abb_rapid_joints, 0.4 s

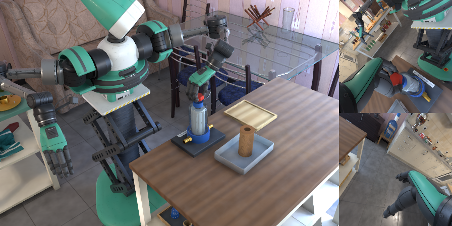R joints 80 120 -65 131 -96 58 -147, 370 -449 210, 0 1 -100, 97 -25 0, 96, tips 15 -12 123, 21 106 124, 4 106 125, -13 107 122, -28 104 102. L joints 114 56 -95 105 133 -79 -65, 415 130 232, 0 0 -100, 38 93 0, 35, tips 16 -22 124, 21 -71 126, 4 -73 125, -13 -65 121, -28 -67 109. Torso joints 228. Base. Camera 1259 -702 968, -64 52 -57, 65 76 -5
T_ROB_R: MoveAbsJ [79.8,120.0,-64.9,131.4,-96.3,58.2,-146.7], vmax, fine, tool0;
T_ROB_R: g_MoveTo 96.0;
T_ROB_R: Set_thumb [15.0,-12.1,123.1];
T_ROB_R: Set_index [21.1,105.7,124.2];
T_ROB_R: Set_middle [4.0,106.3,125.3];
T_ROB_R: Set_ring [-12.5,106.7,121.6];
T_ROB_R: Set_little [-28.1,104.4,102.2];
T_ROB_L: MoveAbsJ [113.8,56.4,-95.3,105.1,133.5,-78.6,-65.4], vmax, fine, tool0;
T_ROB_L: g_MoveTo 34.9;
T_ROB_L: Set_thumb [15.8,-22.1,124.2];
T_ROB_L: Set_index [21.2,-71.1,125.5];
T_ROB_L: Set_middle [3.9,-72.7,125.5];
T_ROB_L: Set_ring [-12.6,-64.6,121.5];
T_ROB_L: Set_little [-27.9,-66.7,109.2];
Set_torso [228.0];
Set_base [0.0,0.0,0.0];

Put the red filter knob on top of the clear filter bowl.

T_ROB_R: MoveAbsJ [79.6,119.7,-65.1,131.4,-96.6,58.1,-146.5], vmax, fine, tool0;
T_ROB_R: Set_thumb [14.9,-12.0,123.1];
T_ROB_L: MoveAbsJ [109.6,40.3,-92.8,89.6,135.0,-105.2,-102.7], vmax, fine, tool0;
T_ROB_L: g_MoveTo 20.0;
T_ROB_L: Set_thumb [16.8,-45.0,118.2];
T_ROB_L: Set_index [20.4,-57.1,122.2];
T_ROB_L: Set_middle [4.6,-62.1,122.6];
T_ROB_L: Set_ring [-12.5,-64.4,121.4];
T_ROB_L: Set_little [-27.8,-66.6,109.1];
Set_torso [229.5];
Set_base [0.1,0.0,0.0];
